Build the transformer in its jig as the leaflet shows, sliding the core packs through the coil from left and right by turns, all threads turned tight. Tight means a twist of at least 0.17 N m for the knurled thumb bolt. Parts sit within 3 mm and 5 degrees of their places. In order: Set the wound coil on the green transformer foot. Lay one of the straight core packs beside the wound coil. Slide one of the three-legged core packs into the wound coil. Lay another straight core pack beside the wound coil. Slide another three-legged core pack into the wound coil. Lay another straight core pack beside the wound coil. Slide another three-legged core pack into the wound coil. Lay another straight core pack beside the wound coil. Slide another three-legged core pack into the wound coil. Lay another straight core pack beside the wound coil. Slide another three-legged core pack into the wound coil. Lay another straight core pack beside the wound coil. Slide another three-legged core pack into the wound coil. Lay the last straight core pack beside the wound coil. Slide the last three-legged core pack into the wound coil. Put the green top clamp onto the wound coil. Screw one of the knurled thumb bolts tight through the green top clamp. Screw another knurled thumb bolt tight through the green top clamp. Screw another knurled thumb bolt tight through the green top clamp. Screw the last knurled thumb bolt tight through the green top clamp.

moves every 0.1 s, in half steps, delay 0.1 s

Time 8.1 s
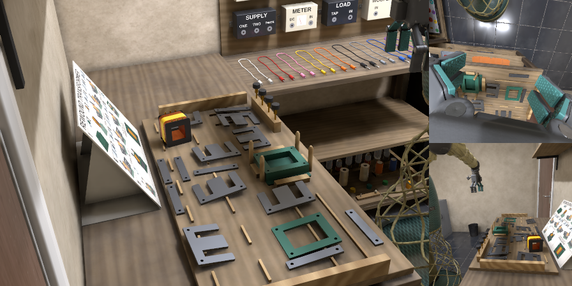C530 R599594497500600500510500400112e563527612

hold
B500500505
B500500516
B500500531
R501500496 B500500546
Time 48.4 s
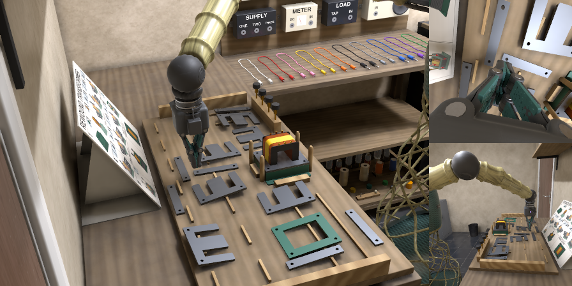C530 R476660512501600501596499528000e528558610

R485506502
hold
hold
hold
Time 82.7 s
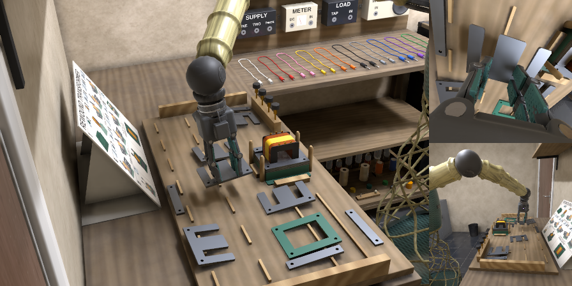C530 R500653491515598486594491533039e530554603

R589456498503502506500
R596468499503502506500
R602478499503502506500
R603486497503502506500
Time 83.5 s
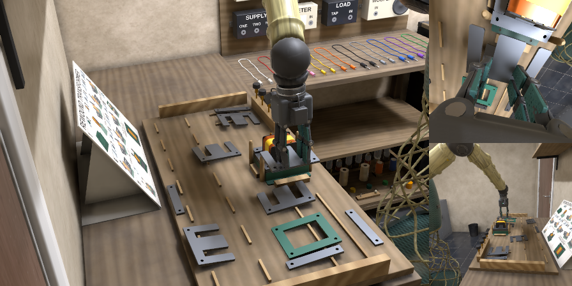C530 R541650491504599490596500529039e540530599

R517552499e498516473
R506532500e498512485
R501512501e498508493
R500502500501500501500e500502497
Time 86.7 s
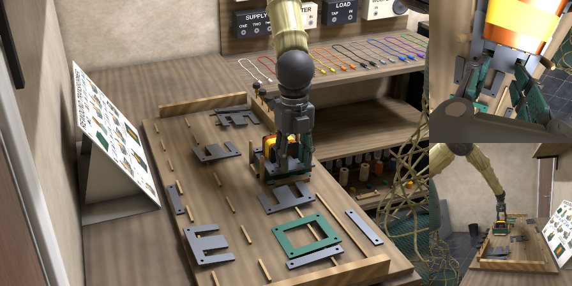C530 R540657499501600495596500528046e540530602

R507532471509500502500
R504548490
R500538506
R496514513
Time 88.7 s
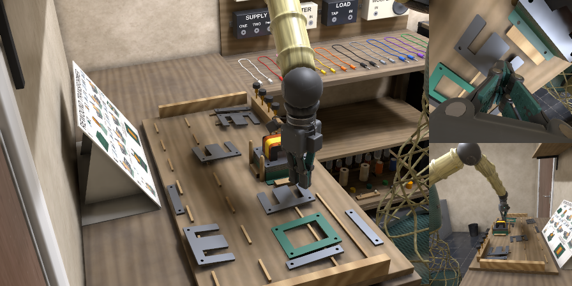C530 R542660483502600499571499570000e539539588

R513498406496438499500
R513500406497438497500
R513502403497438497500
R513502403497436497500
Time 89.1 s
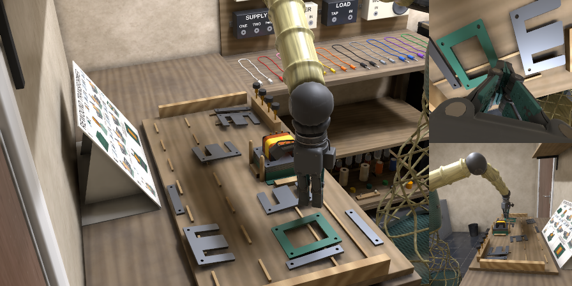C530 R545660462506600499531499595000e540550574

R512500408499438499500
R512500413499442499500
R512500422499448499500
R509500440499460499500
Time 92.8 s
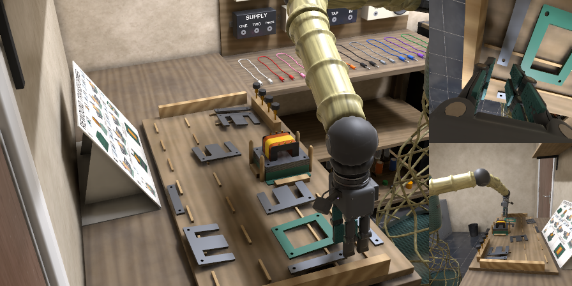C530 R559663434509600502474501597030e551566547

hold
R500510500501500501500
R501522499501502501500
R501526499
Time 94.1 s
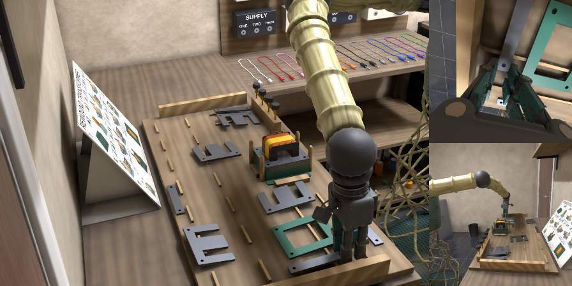C530 R559668434508600502475500597019e552569546

hold
R500480500
R500462506
R499452534500498503500
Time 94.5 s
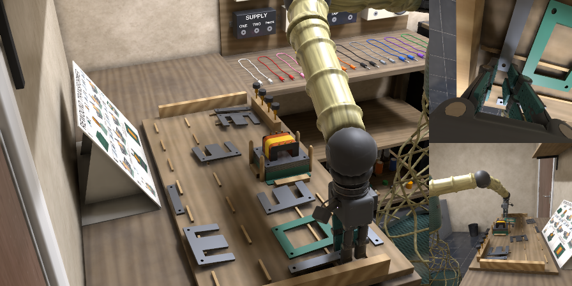C530 R559665434509600502475500597019e552567547

R497454565
R494462587500500503500
R494472598500500503500
R495476599499498501500
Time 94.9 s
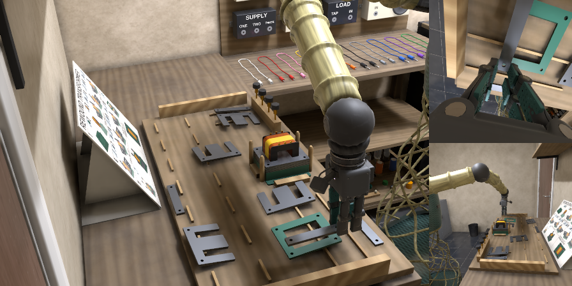C530 R558657449506600502475500597019e544555562

R494474601
R493476602501498501500
R493476602
R494476601500500503500
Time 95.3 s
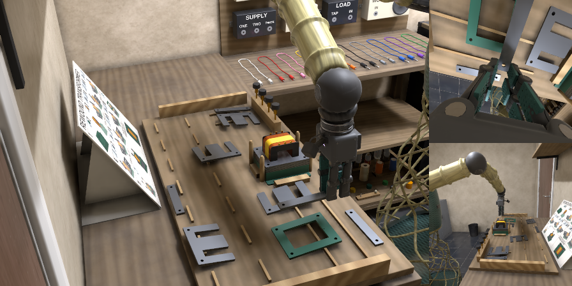C530 R557652468505600501473501596019e539548577

R494476601500500503500
R494476601500498503500
R493476599e490474597
R494476601501498501500e493480597
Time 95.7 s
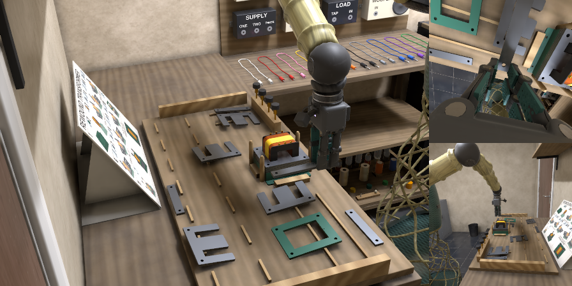C530 R555647490502600500473501596019e536540598

R494480598500498503500e497482595
R496498578e497492574
R498518555501500501500e496504545
R497528530
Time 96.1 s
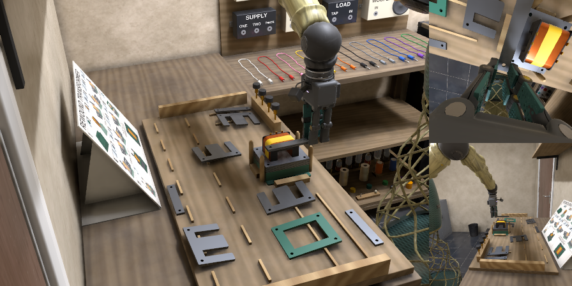C530 R554644510501600499472501596019e534537618

R499526510
R501514501
hold
hold
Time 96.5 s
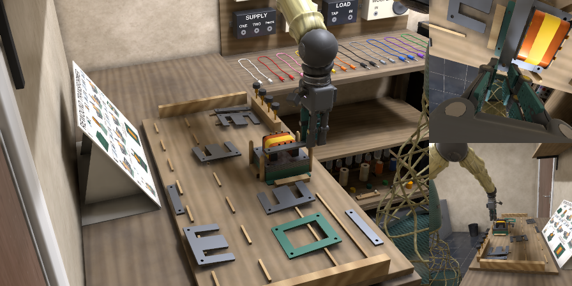C530 R554649514501600500472500596019e533539620

R499510501
R500520503
R500526503
R499526501
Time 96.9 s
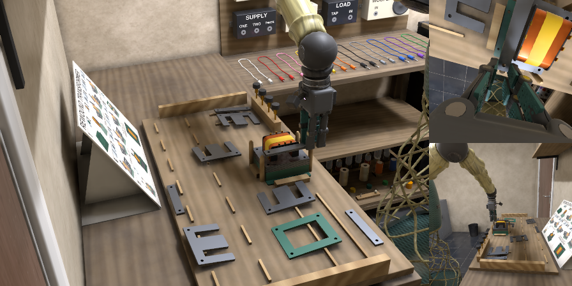C530 R554652514501600500472500596019e533540620

R500526500500500503500
R500524500
R501520501
R500514503
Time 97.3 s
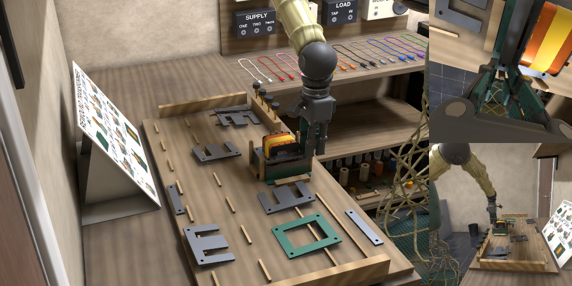C530 R553657515500600500472500596019e532542618

hold
R500500500
hold
hold
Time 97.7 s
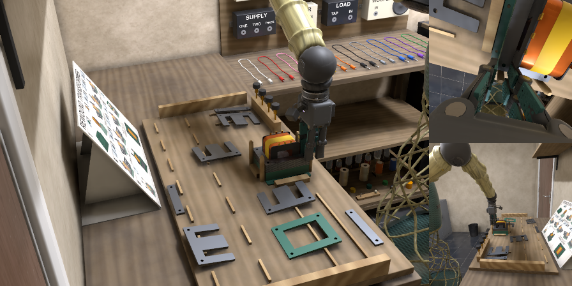C530 R553659515500600500472500596019e532543618

R500500500500500500510
R500500500500500500507
hold
hold
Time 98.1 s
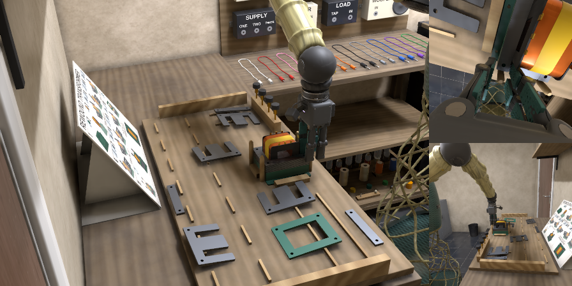C530 R553659515500600500472500596026e532543618

hold
hold
R501480499
R501456499
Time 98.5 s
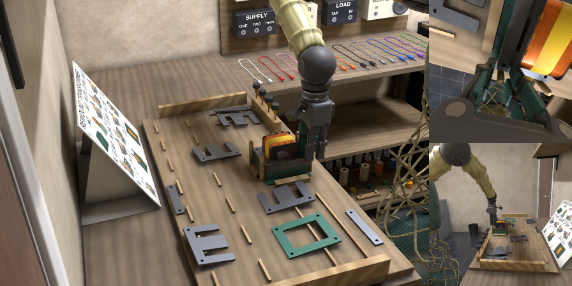C530 R553659515500600500472500596026e532543618

R501426501
R498408509501496499521e513466539
R479422535503480497500
R462454565506462497500
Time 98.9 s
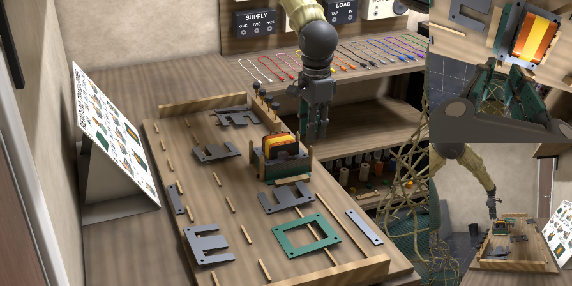C530 R553642516500600500468500595033e534537623

R451488585507450495500
R447508590507446495500
R446518591508446497500
R444520593510446498500
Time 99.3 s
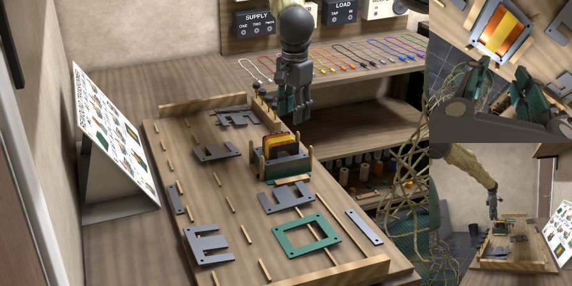C530 R542640535502600505436498577047e535539642

R446518594510446501500e506530579
R444518596510446501500
R443518597510446501500
R443518594509444502500
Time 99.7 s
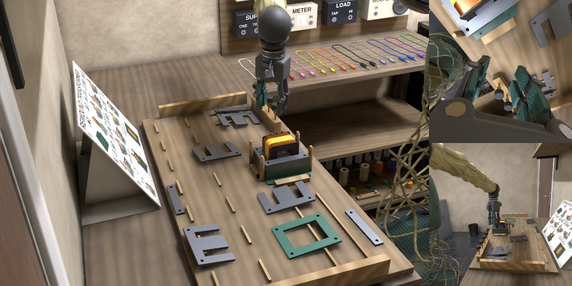C530 R528645558498599512409494540047e537547664

R446518591510444504500
R447518593510446504500
R444518593509446505500e527532580
R446520591507446507500
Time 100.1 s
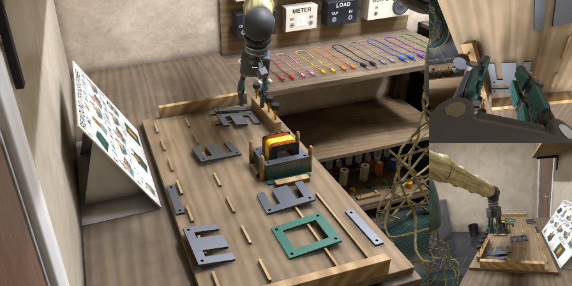C530 R518648576492599515401491504047e541550676

R454532580506454505500
R464542559506462505500
R479542532504478504500
R492532512
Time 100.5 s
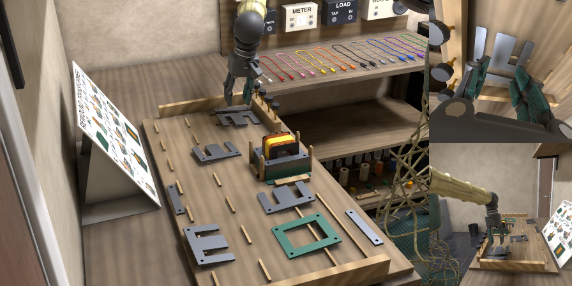C530 R508656591484598514405488472047e546558691

R499518504
hold
hold
hold
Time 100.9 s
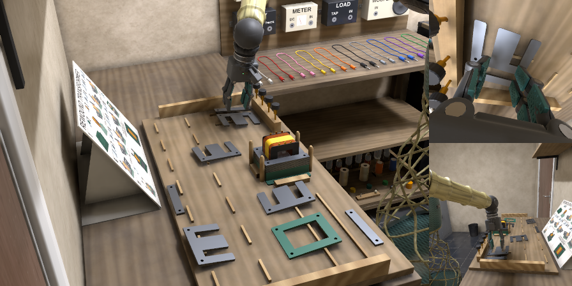C530 R508659592483597515405488471047e546559692

hold
hold
R501498496
hold
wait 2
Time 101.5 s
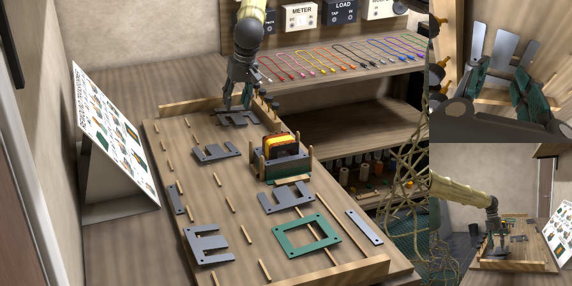C530 R508659592483597515405487472047e546559691

R501512499
R501526499
R501530499501500499500
R501528499
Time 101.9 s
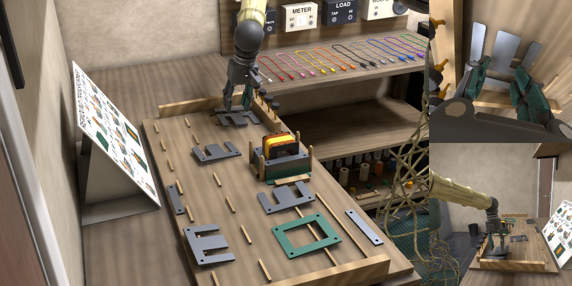C530 R508662592483597515405488472047e545560691

R500522500
R501516501
R503510500
hold
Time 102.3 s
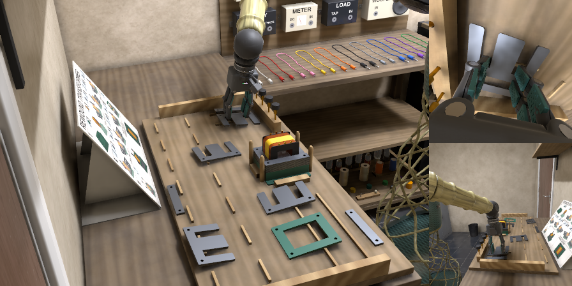C530 R508667592483597515405488472047e544561689

hold
R500498500500500500482
hold
hold
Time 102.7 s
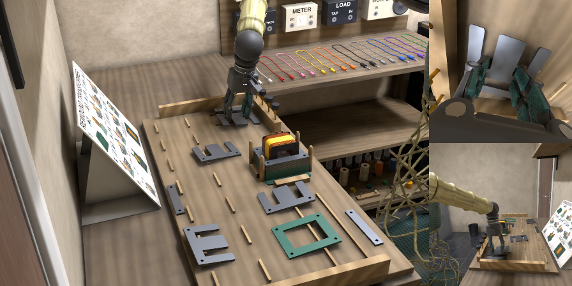C530 R508668592483597515405488471045e544561689

hold
hold
hold
R503480494499500499500
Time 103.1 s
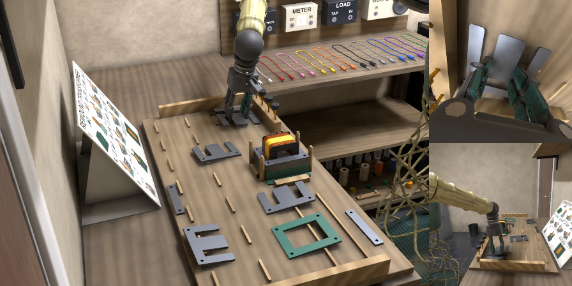C530 R508667592484597515405488471039e544561689

R507462487e504494504
R518450460498500496500e494484483
R530448429497500492500
R536464408497500492500
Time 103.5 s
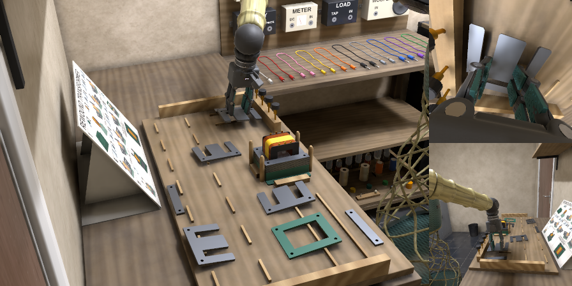C530 R511660586486598514405491472039e542557685

R539484405497500492500
R540494404497500492500
R541498402497500492500
R539500408495500493500e474496422
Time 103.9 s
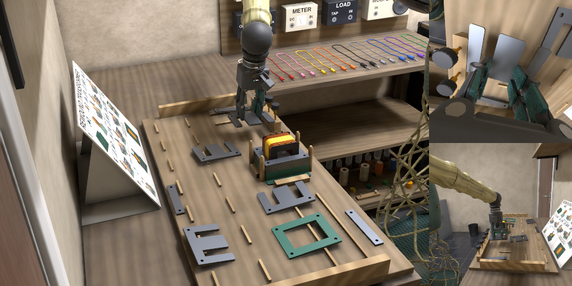C530 R518657568492599513404496472039e537553670

R534498419495500493500e479502434
R525498444
R516498463497498497500
R506498481
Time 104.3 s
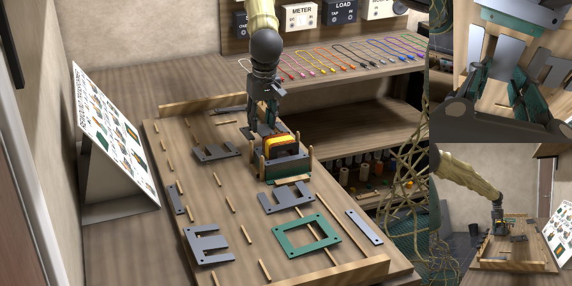C530 R525657551496599511404500472039e533552655

R503498494499500499500
hold
hold
R504498490
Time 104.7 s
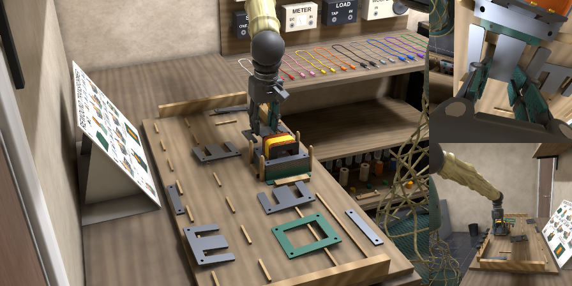C530 R526657549497599510404500471039e532552653

R508500480
R508500477
R506500481
R506498484
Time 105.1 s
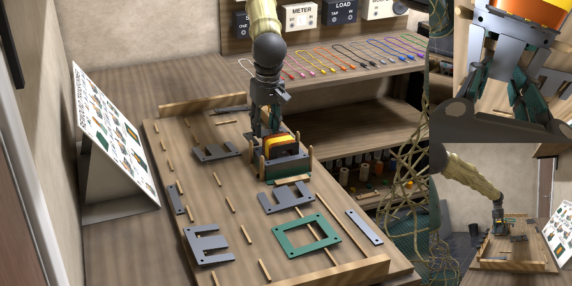C530 R526658545497599510404500471039e531552650

R508498483
R508498477
R508500477
R507498474
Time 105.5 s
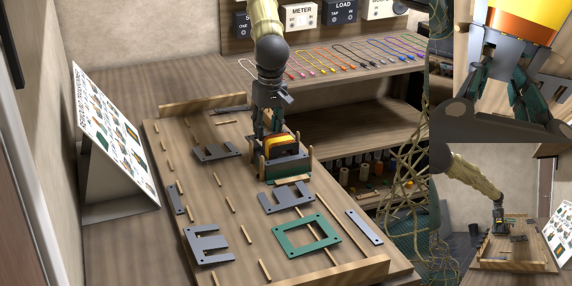C530 R528658542497599510404500471039e531552645

R509498473
R509498473
R508498477
R505498486
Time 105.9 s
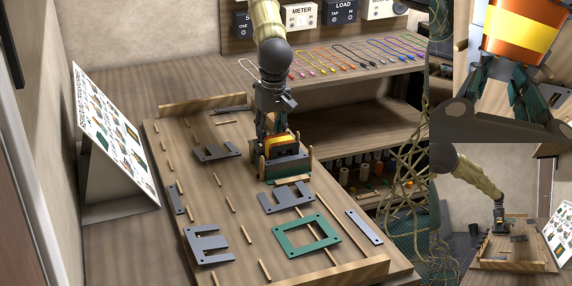C530 R529658536498599510404501471039e530551640

hold
hold
hold
R500502500500500500510
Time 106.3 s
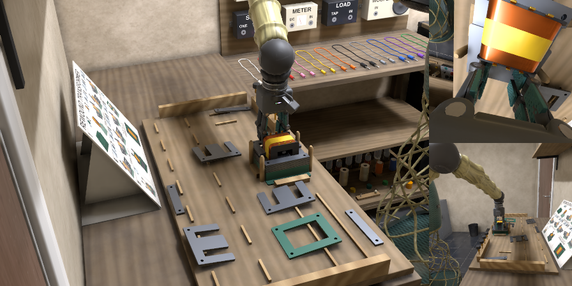C530 R530658534498599510404501471039e530551638

R500502500500500500507
hold
hold
R501496501
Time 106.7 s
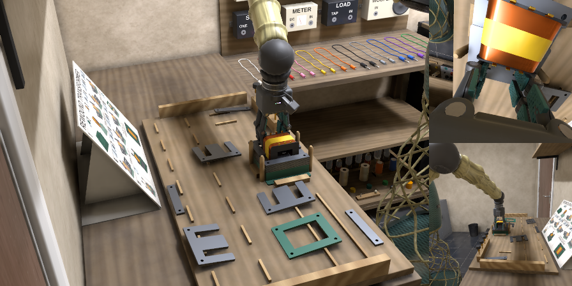C530 R530658534498599510404501471047e530551638

R501486501
R496482513497500500500
R491484533491500498500
R488494549487500496500
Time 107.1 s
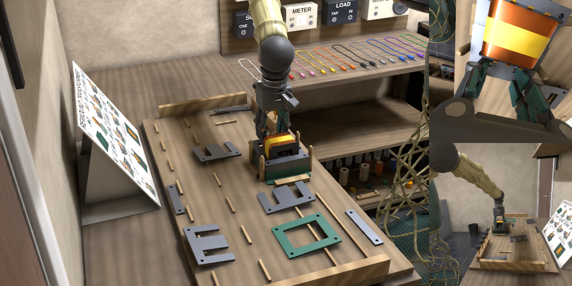C530 R529656535497600509404500471047e530550640

R484506553487500496500
R487526540490500496500e507532563
R496554516e495540520
R501554499
